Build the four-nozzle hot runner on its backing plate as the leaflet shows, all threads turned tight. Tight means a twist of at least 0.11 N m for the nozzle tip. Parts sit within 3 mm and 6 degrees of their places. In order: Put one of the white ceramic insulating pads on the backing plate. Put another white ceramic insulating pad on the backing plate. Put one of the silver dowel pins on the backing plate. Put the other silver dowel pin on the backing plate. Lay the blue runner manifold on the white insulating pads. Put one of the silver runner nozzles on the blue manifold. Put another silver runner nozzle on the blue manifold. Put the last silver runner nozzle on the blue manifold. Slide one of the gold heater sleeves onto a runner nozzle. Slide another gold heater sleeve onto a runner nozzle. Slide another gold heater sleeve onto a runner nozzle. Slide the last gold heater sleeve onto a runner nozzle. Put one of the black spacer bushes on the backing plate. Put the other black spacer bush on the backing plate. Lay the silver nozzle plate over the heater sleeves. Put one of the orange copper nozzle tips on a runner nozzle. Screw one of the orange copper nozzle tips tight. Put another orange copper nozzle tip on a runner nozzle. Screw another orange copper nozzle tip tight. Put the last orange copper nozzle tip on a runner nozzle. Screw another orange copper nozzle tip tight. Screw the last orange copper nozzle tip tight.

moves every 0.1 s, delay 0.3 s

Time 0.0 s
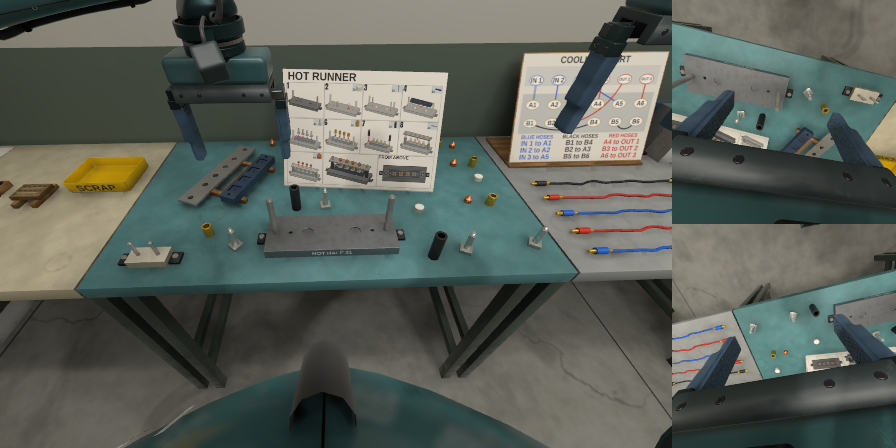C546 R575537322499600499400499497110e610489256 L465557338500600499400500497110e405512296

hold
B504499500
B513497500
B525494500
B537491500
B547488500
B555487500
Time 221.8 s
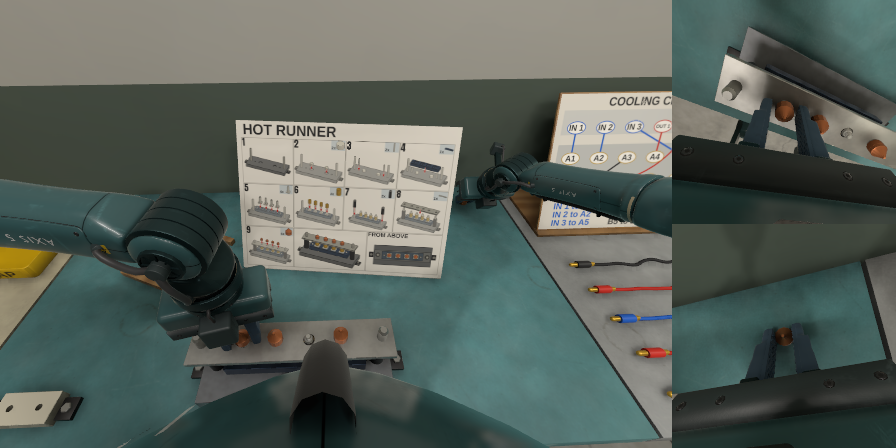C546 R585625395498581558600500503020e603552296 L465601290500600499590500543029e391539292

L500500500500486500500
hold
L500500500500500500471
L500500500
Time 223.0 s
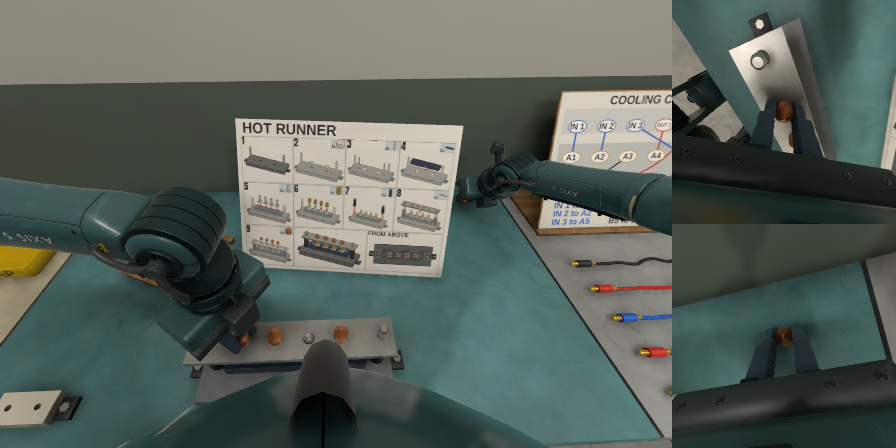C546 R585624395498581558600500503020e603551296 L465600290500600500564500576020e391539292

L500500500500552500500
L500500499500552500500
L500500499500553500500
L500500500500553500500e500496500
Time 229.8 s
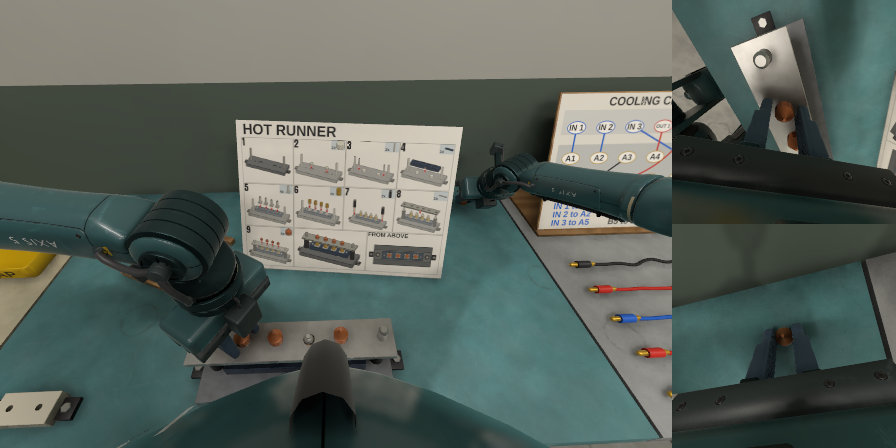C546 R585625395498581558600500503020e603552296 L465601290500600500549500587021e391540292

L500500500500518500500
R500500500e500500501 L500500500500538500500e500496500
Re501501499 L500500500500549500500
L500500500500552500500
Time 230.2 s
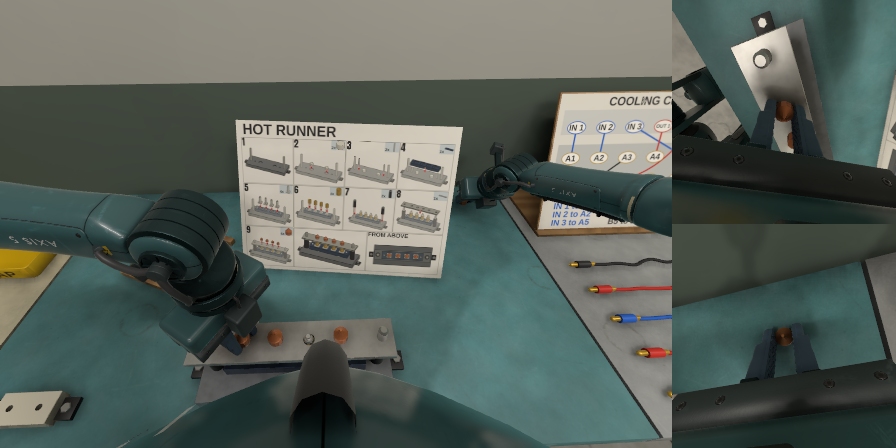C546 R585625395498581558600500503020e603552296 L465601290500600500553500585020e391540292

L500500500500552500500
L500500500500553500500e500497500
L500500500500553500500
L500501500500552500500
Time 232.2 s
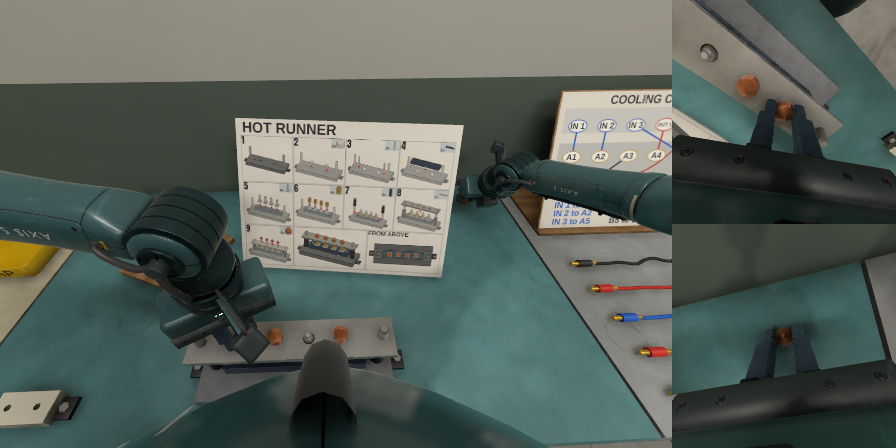C546 R585624395498581558600500503020e603551296 L465600290500600500404500471020e391536292

L500501500500553500500
L500501500500552500500
L500501500500552500500e502497501
L500501500500551500500
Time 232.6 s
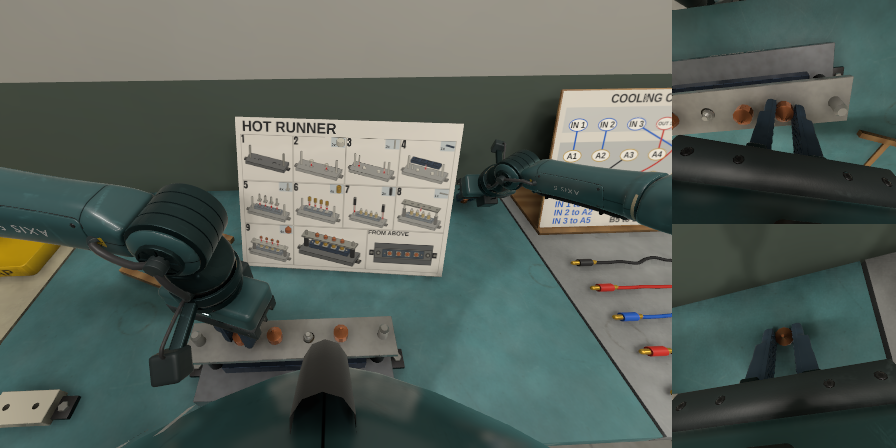C546 R585623395498581558600500503020e604551296 L465599290500600499412500547020e391534292

L500501500500535500500
L500501500500514500500
L500501500500503500500
hold
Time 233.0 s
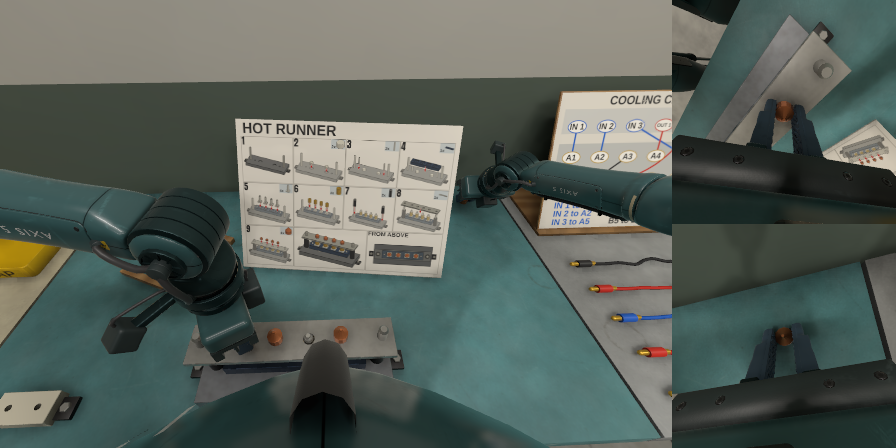C546 R585624395498581558600500503020e603552296 L465601290500600500467500595020e391535292

L500500500
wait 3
L500500500500500500510
L500500500500500500509
hold
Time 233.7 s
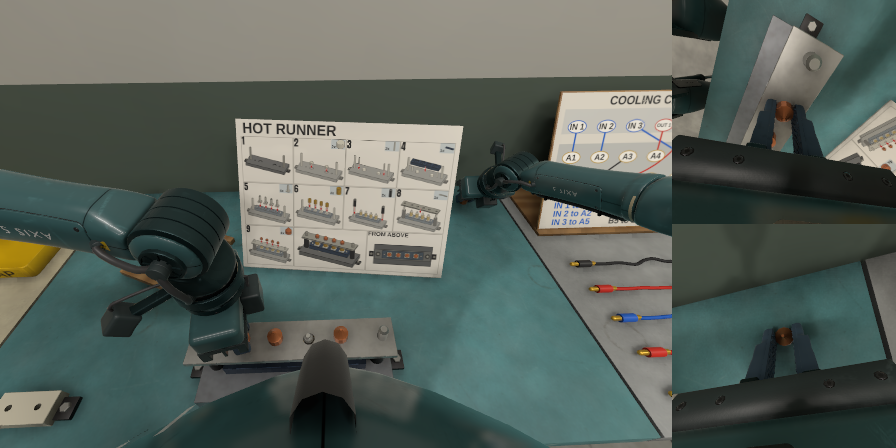C546 R585624395498581558600500503020e603551296 L465601290500600500473500596020e391534292

hold
hold
L500500500500486500500
L500500500500465500500
L500501500500452500500
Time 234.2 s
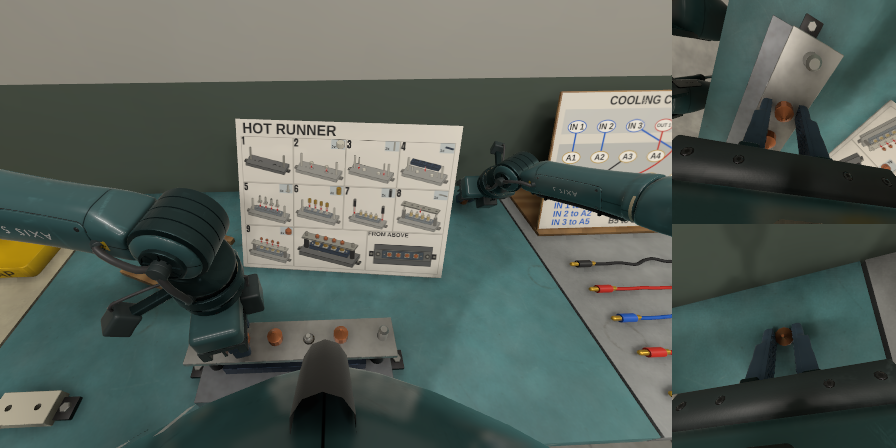C546 R585624395498581558600500503020e603551296 L465601290500600500473500596029e391534292

L499501500500448500500
L499500500500448500500e499499499
L500499500500448500500
L501500500500448500500
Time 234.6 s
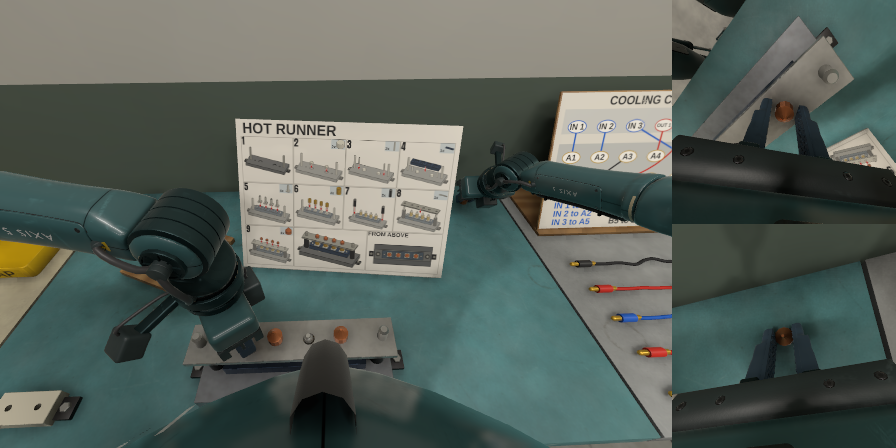C546 R585624395498581558600500503020e603551296 L465601290500600499428500569029e391536292

L500500500500448500500
L500500500500448500500e501501500
L500500499500448500500
L500500500500448500500
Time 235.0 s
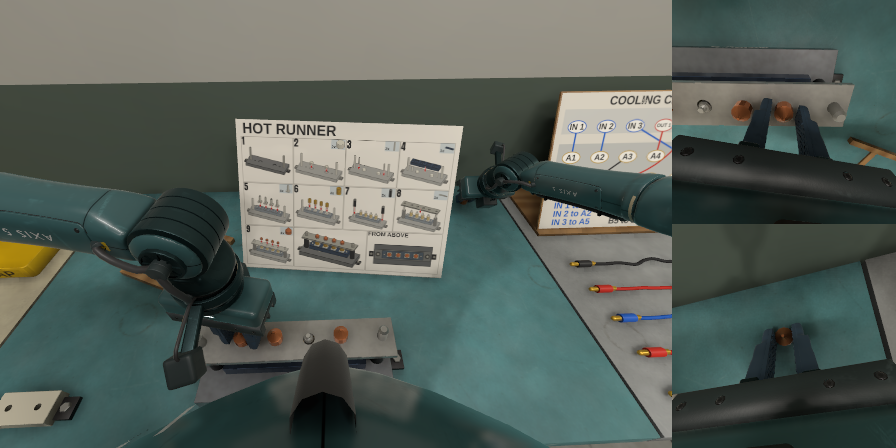C546 R585624395498581558600500503020e603551296 L465601290500600499400500498029e391537292

L500500500500447500500e501499500
L500500500500447500500
L500500500500448500500
L500500500500448500500
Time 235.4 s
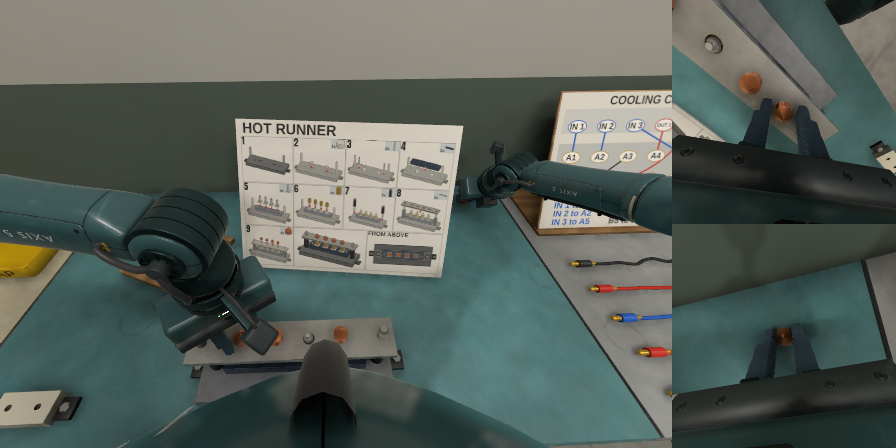C546 R585624395498581558600500503020e603551296 L465601290500600499431499428029e391537292

L500500500500448500500
L500500500500448500500e501499500
L500500500500447500500
L500500500500447500500
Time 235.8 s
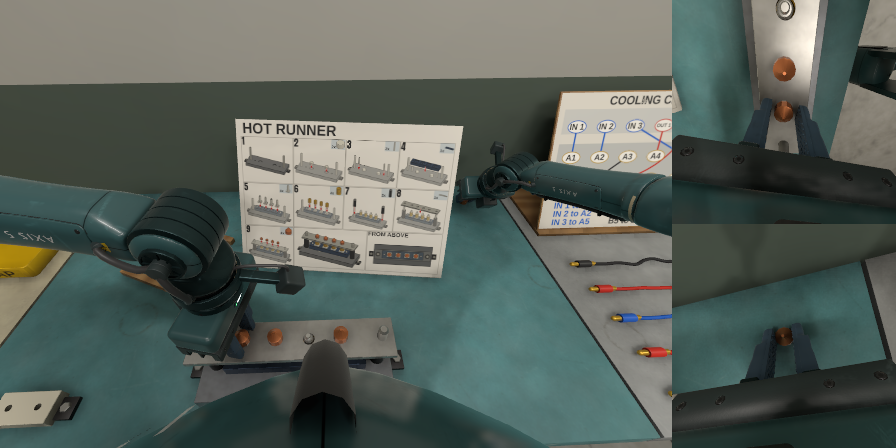C546 R585624395498581558600500503020e603552296 L465601290500600499502499400029e391538292

L500500500500448500500
L500500500500448500500
L500500500500448500500e500501501
L500500500500447500500
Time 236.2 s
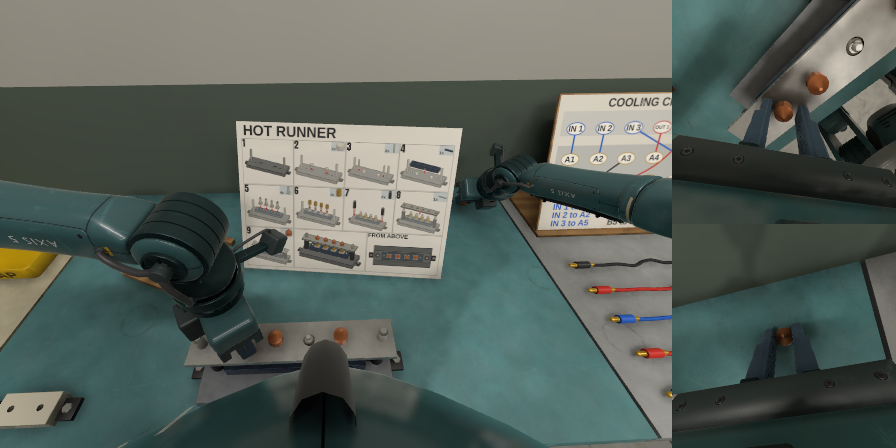C546 R585625395498581558600500503020e603552296 L465602290500600499572499431029e390540292

L500500500500448500500
Re500500501 L500500500500448501500e501500501
L500500500500448501500
L500500500500448500500
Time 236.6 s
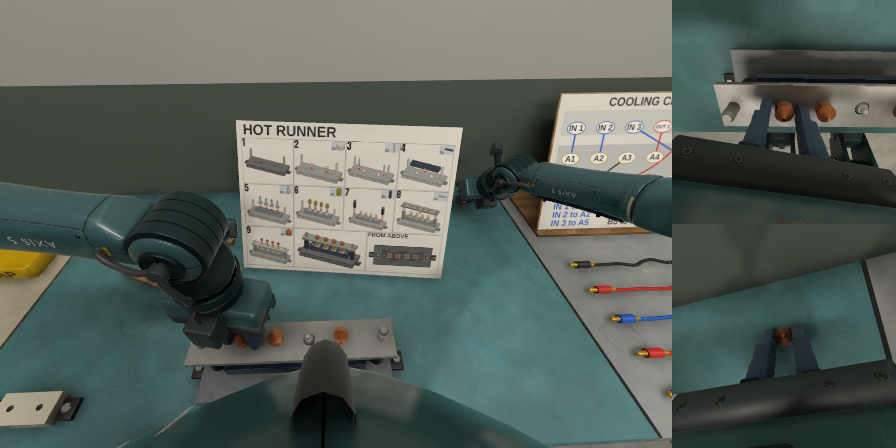C546 R585625395498581558600500503020e603552296 L465601290501600500600499502029e390541291

L500500500500448500500
L500500500500461500500e500499501
L500500500500482500500
L500500500
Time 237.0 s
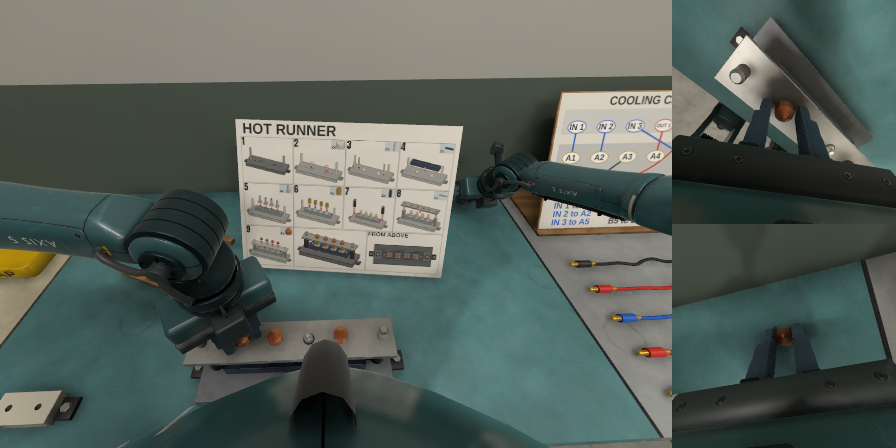C546 R585625395498581558600500503020e603551296 L465601290500600500569500572029e390541292

L500500500500500500471
hold
hold
hold
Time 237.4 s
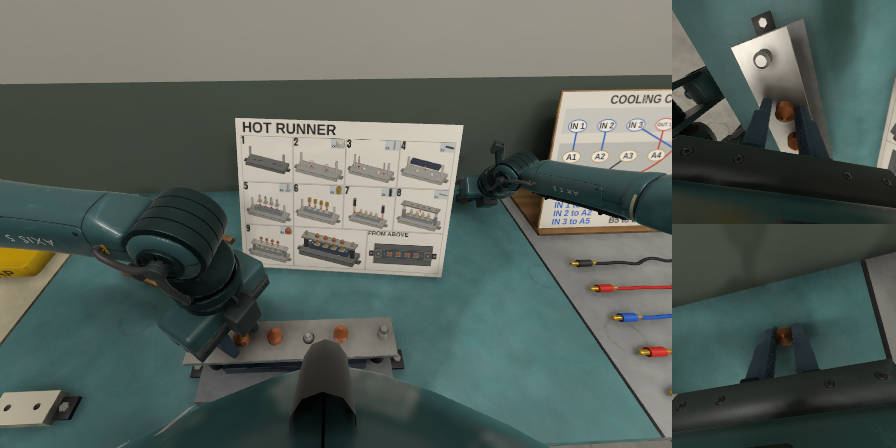C546 R585624395498581558600500503020e603551296 L465600290500600500549500587029e391540292

hold
L500500500500513500500
L500500500500533500500
L500500500500546500500
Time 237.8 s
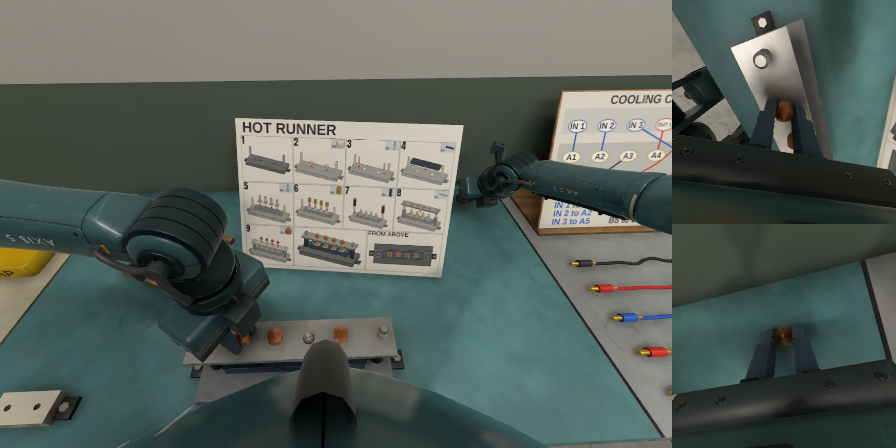C546 R585624395498581558600500503020e603551296 L465600290500600500549500587020e391540292

L500500500500549500500
L500500500500550500500e500496500
L500500500500550500500
L500500500500549500500
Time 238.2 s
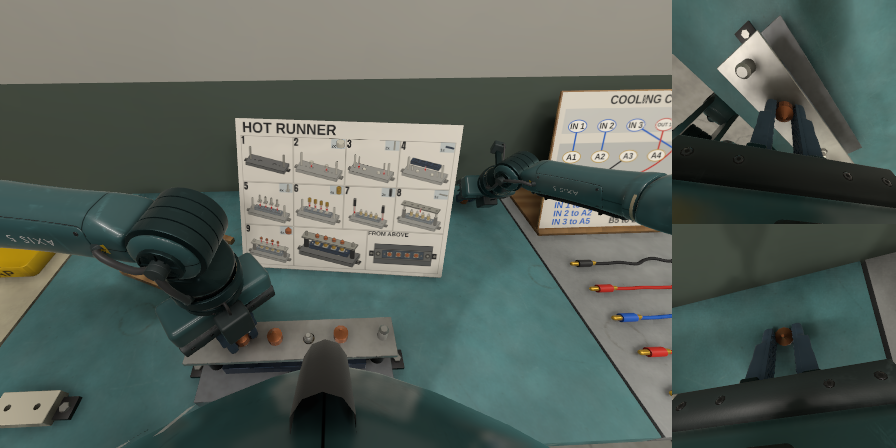C546 R585624395498581558600500503020e603551296 L465600290500600500585500553020e391540292

L500500500500550500500
L500500500500550500500e501498500
L500500500500549500500
L500500500500549500500
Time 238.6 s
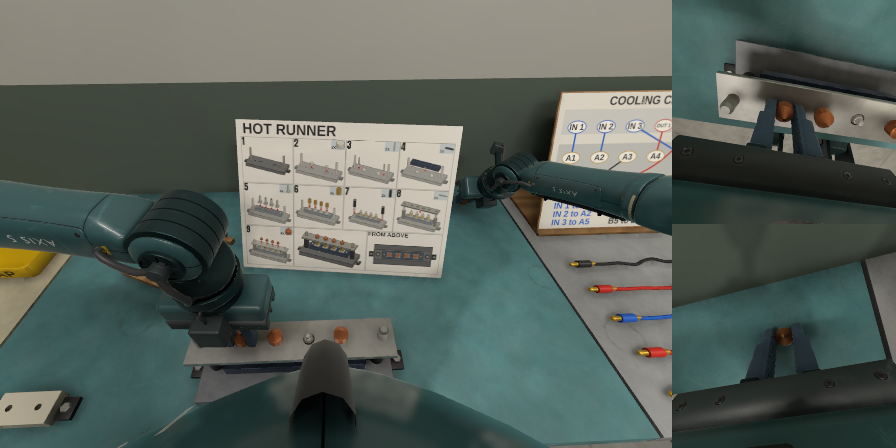C546 R585625395498581558600500503020e603551296 L465601290500600500598500481020e391539292

L500500500499550500500e499497500
L500500500499550500500
L500500500500550500500
L500500499500550500500e499498500
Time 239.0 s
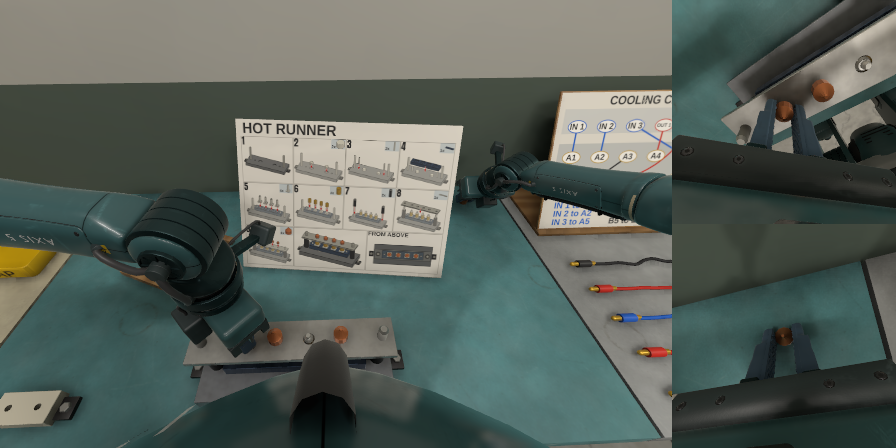C546 R585624395498581558600500503020e603551296 L465601290500600500559500419020e391538292

L500500499500549500500
L500500500499549500500e502496501
Re499501501 L500501500499550500500
L500501499500550500500
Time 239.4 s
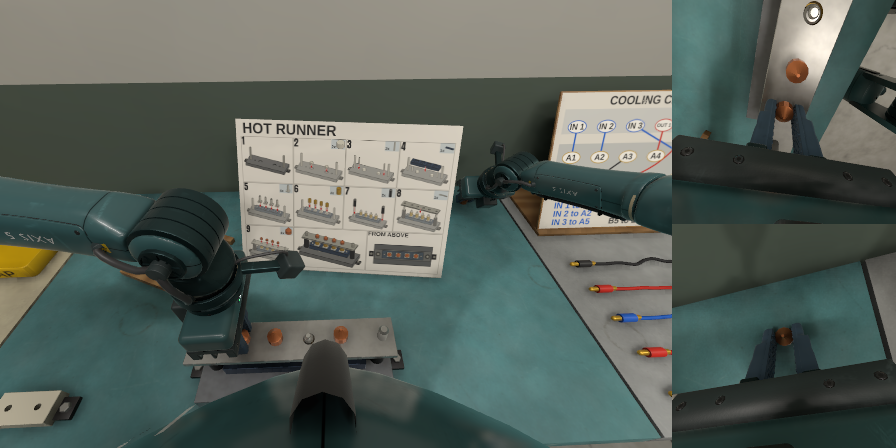C546 R585624395498581558600500503020e604551296 L465600290500600500489500401020e391537292

L500500499500549500500e500499500
L500500500499550500500
L500500500499550500500
L500500500500544500500e502495501
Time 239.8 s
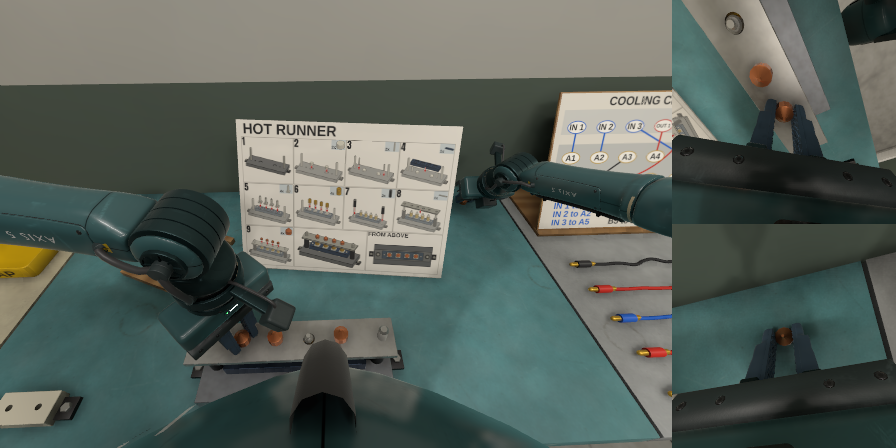C546 R585624395498581558600500503020e603552296 L465601290500600500424500435020e391537292

L500500500500534500500
L500500500500528500500
L500500500500527500500
L500500500500527500500
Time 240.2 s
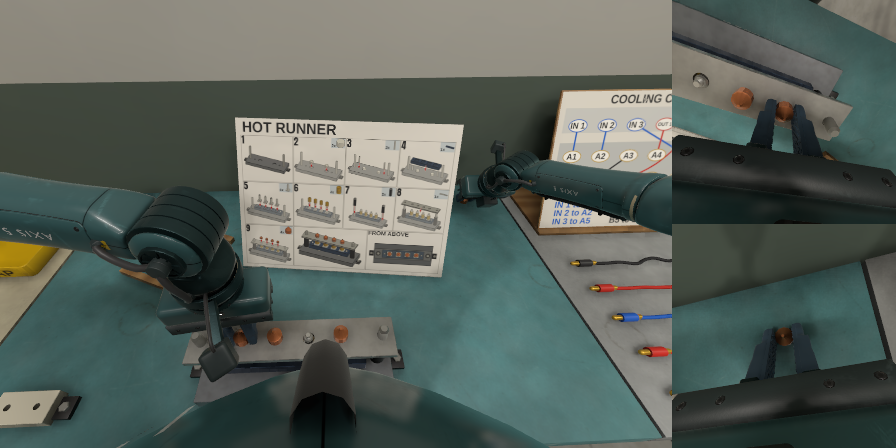C546 R585625395498581558600500503020e603552296 L465601290500600499400500497020e391536292

L500500500500527500500
L500500500500520500500
L500500500500510500500
hold
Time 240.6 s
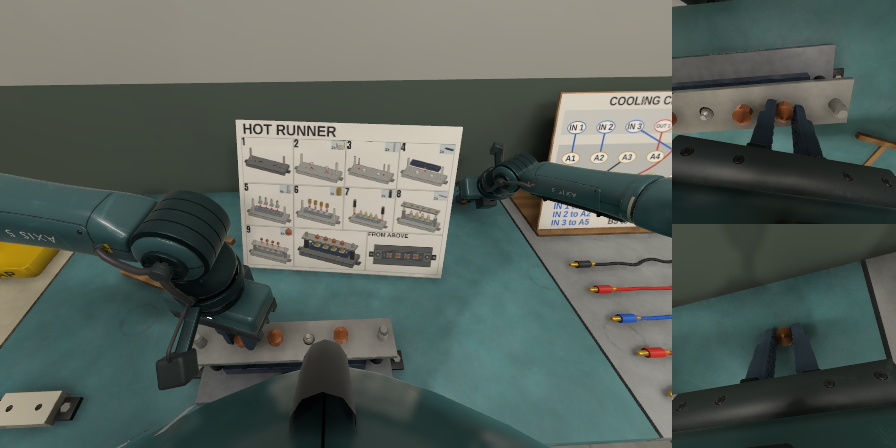C546 R585625395498581558600500503020e603552296 L465601290500600499407500536020e391536292

hold
L500500500500500500510
hold
hold
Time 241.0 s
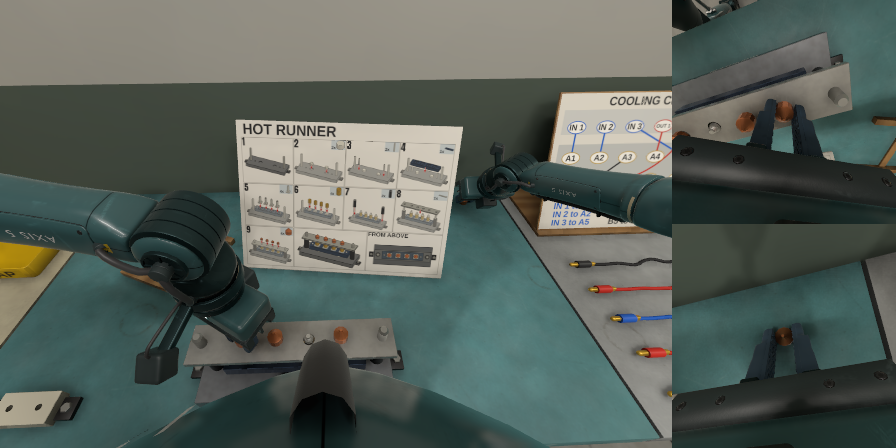C546 R585625395498581558600500503020e603552296 L465601290500600499412500548020e391536292

hold
R499497498500499500500 L500500500500498500500
R498487490500497500500 L500501500500492500500
R496478479500494500500 L499502500500483501500
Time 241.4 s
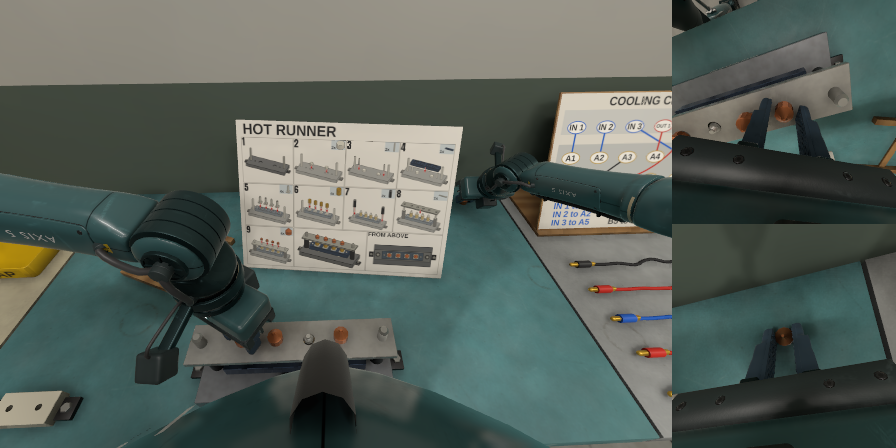C546 R585625395498581558600500503020e603552296 L465601290500600499412500548030e391536292

R492477465500489500500 L499501500500469501500
R489482453500485500500 L500500500501458500500e501499500
R488485448500484500500 L501500500501454500500
R488487447500484500500 L501500500500453500500
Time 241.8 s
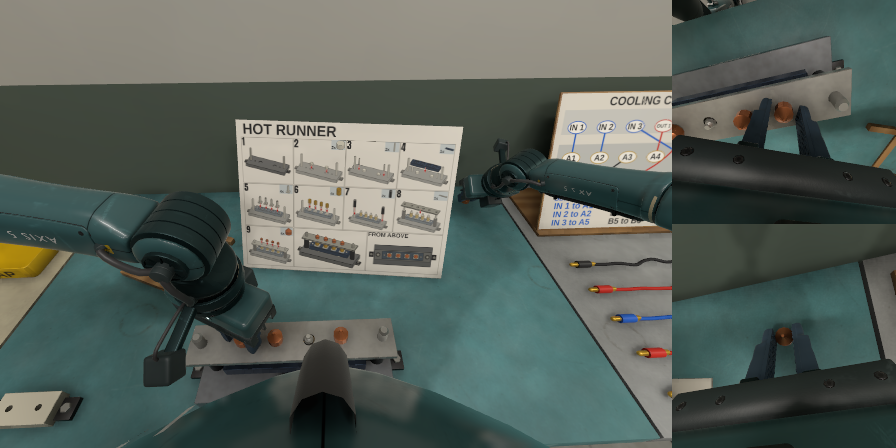C546 R583619389494581558600500510020e612547289 L465602290499600499405499530030e391537292

R487488447500483500500 L500500500500453500500
R486488446499483500500 L499496500500458500500
R483487447499484500500 L498484500500474500500e498489497
R479487449500484500500 L493474500500489500540
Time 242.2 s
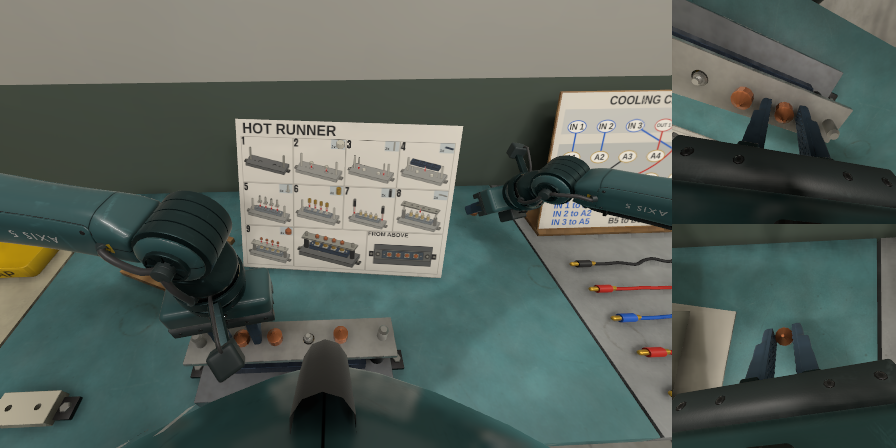C546 R578612367481581556594499533020e624543272 L465601290499600499407499463030e391537292

R472487453500484501500 L480477500500490500540
R465487457499483500500 L467486501500485500540
R458487462499483500500 L460493502500482500537
R455487468500484500500e499496506 L459497502500482500500
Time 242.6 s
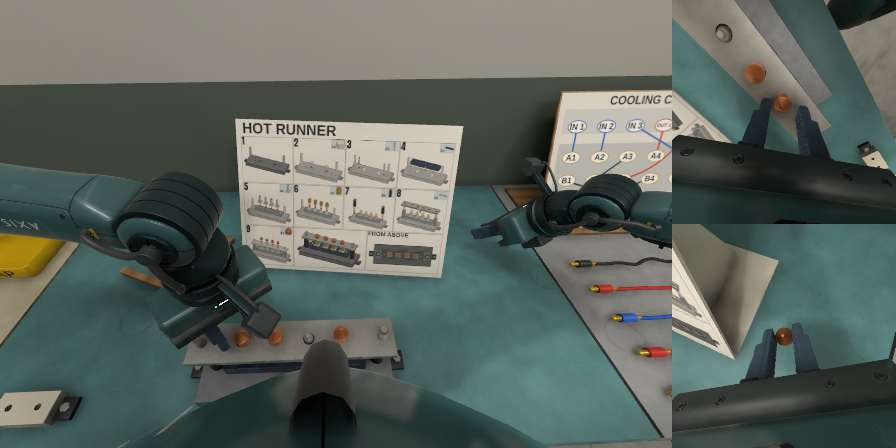C546 R572607347470581550586499552020e629542260 L464595290499600499424499435034e390533291

R453487471500484500500e496496515 L460499502500482500500
R452487473500484500500e494496521 L459500502500482500500
R451488472499484500500e491497526 L458501502500482500500
R451487473499484501500e488496529 L459500502500482501500
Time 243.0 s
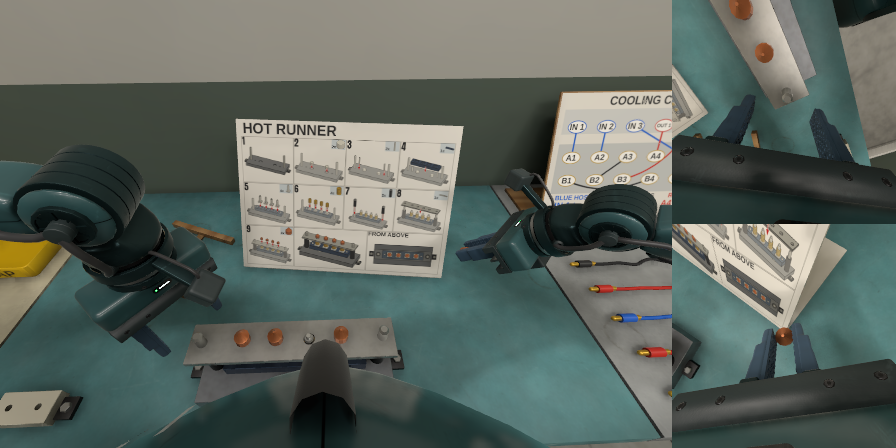C546 R552601329458581540568499573020e630541258 L446591291500600499446499416075e372534269

R451487472500484501500e484495533 L459500502500481501500
R451487472500484500500e481494537 L460501502500481500500
R452487472500484500500e476494539 L460502502500482500500
R452486473500484501500e473492539 L462503501500483501500
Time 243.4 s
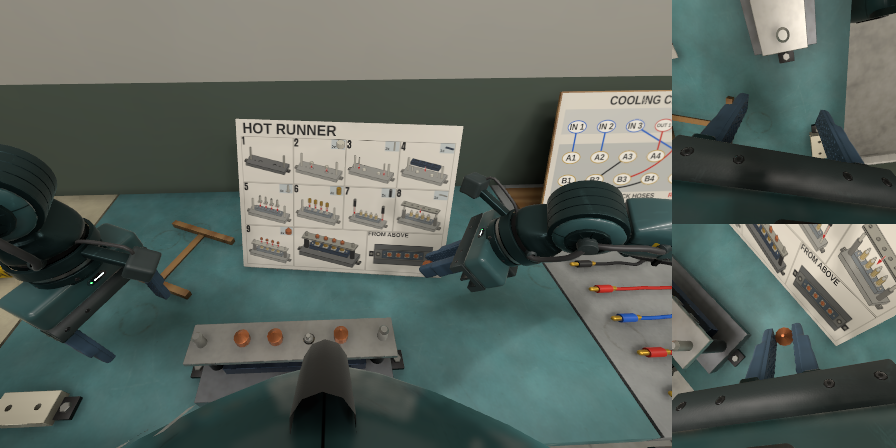C546 R531595317450581529549500587020e625539271 L428591292500600499471499404080e365537249

R452487473499484501500e466490541 L470506501500486501500
R452489472499484500500 L479508501501490500500
R453496472500484500500 L490506501500495500500
R457504474500485501500 L497502500
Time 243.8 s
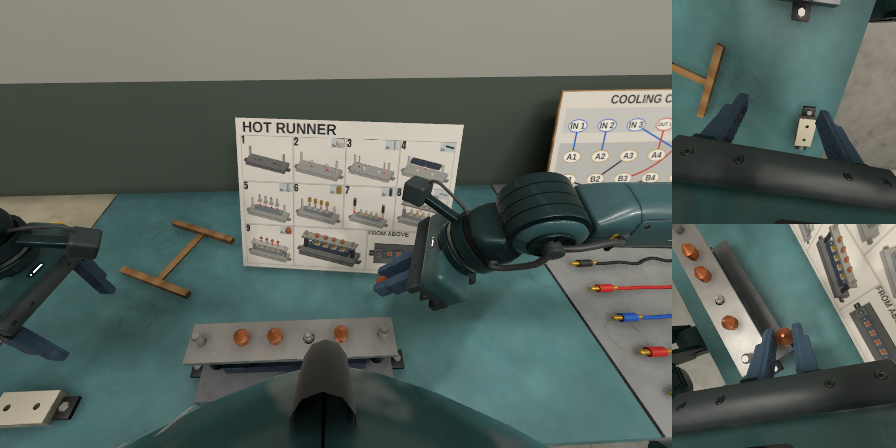C546 R510589305444582516526499596020e612535289 L411592292500600499498499400080e363539234

R470515481500487501500 L500500500500500501500
R484521490500490501500e481512511
R494515496
R499505500500499500500 L501499500
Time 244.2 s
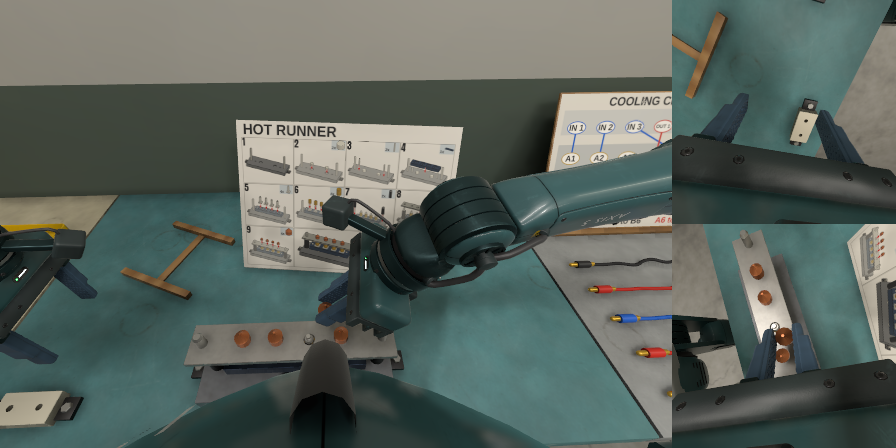C546 R491590293443582502503500600020e595537303 L407595292500600499504499400080e363540232

R501500500
hold
hold
R500501500
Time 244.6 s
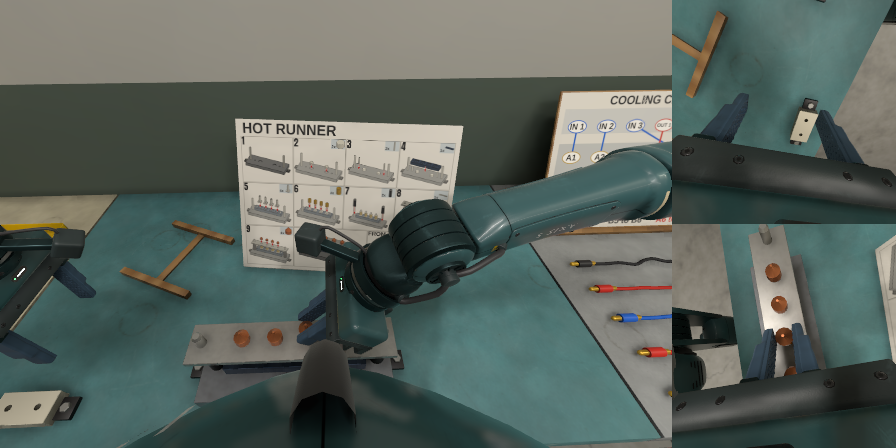C546 R488595292442582498497500600020e593538304 L407594292500600499504499400080e363540232

R500504500
R500507500
R500508500
R500507500
R500504499
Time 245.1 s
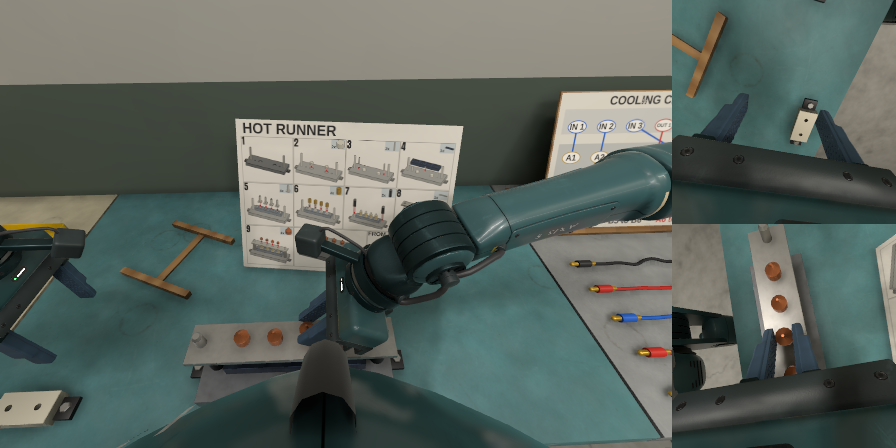C546 R488595292442582498497500600020e593539304 L407594292500600499504499400080e363540232

hold
R500501500
hold
R500501500500500499510
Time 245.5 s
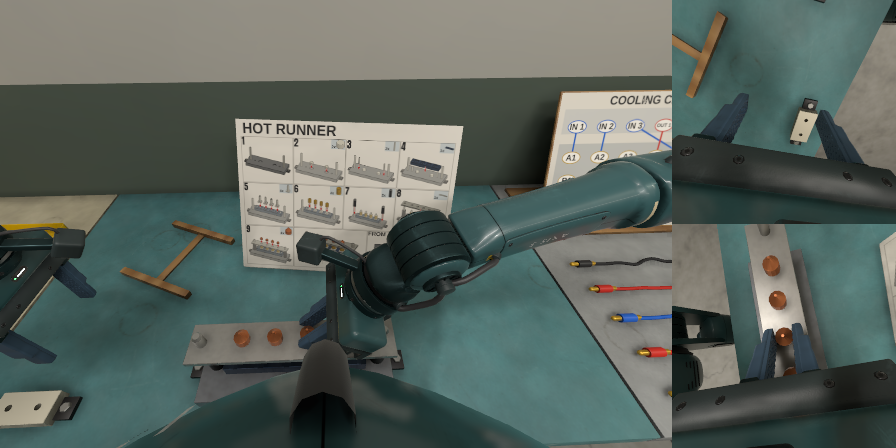C546 R488598292442582499497500600020e593541304 L407594292500600499504499400080e363540232

hold
hold
hold
hold
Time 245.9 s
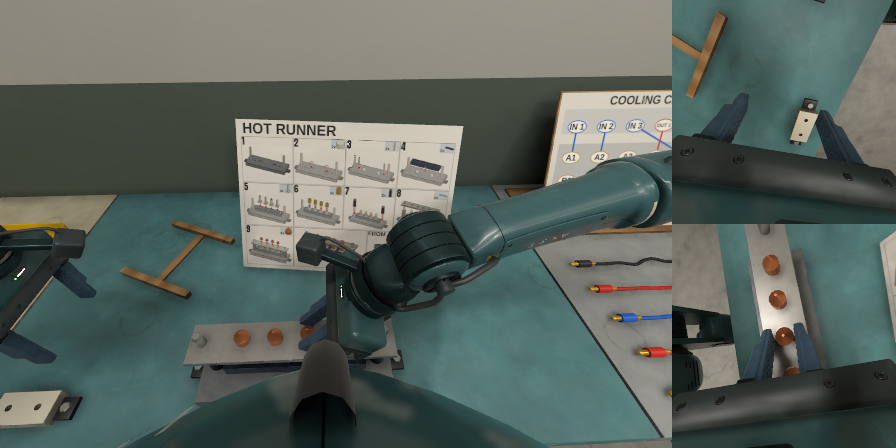C546 R488598291443582498497500600030e592541304 L407594292500600499504499400080e363540232

R500500500500500496500
R500500500500500491500
R500501500500500487500
R501502500501500484500
R501502500501500482500e464477511
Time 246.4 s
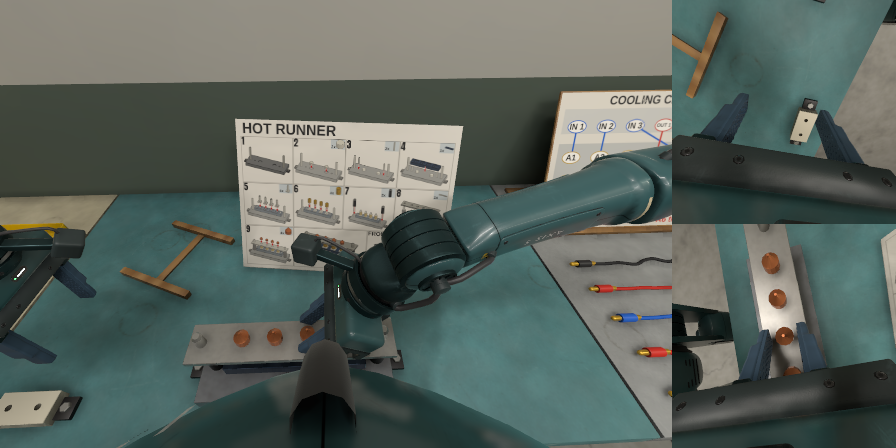C546 R488598291448586498497500600030e589539306 L407594292500600499504499400080e363540232

R501501500500500482500
R501501500500500482500
R501501500501500482500
R501501500501500484500
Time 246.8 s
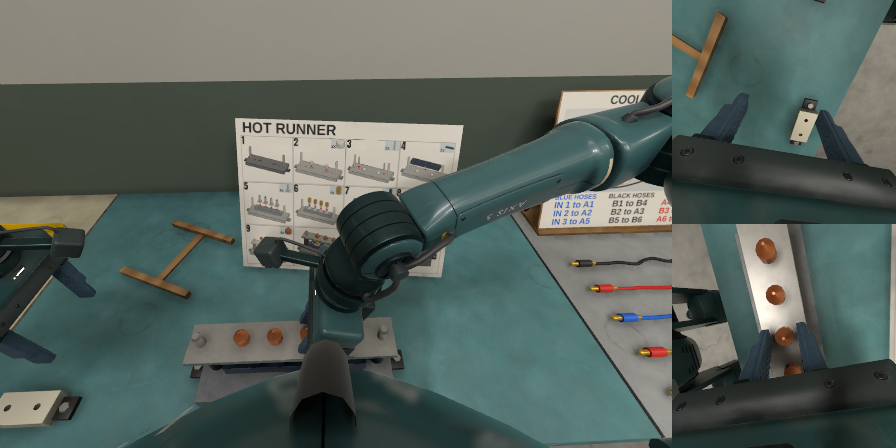C546 R489598292472596499497500600030e575529311 L407593292500600499504499400080e363540232

R501501500500500486500
R501500500500500490500
R501500500500499494500
R501500500500493497500
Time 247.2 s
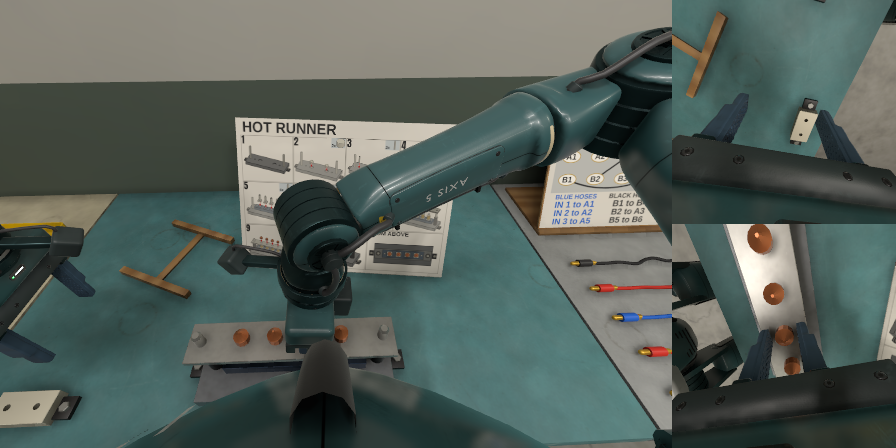C546 R489599292496600500497500600030e561525312 L407593292500600499504499400080e363540232

R500501500500484499500
R499500500500470500500
R500500500500458500500
R500500500500454501500
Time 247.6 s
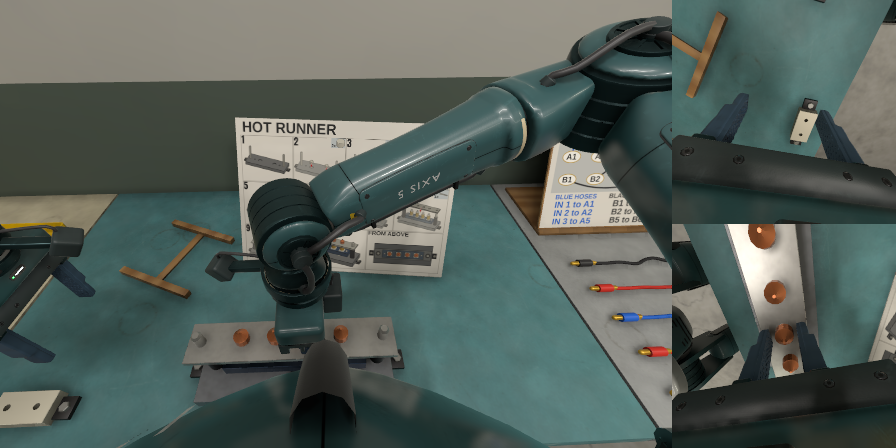C546 R489599291502600499485501599030e558524312 L407593292500600499504499400080e363540232

R500500500500453501500
R500500500500452500500e501502501
R500500500500452500500
R500500500500452500500
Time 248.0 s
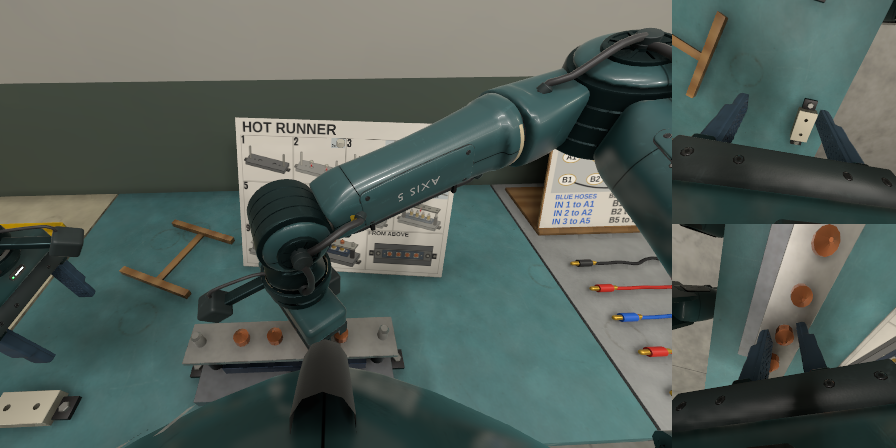C546 R489599291501600500428501569030e558526313 L407593292500600499504499400080e363540232

R500500500500455500500
R500500500500472500500
R500500500500490500500
hold
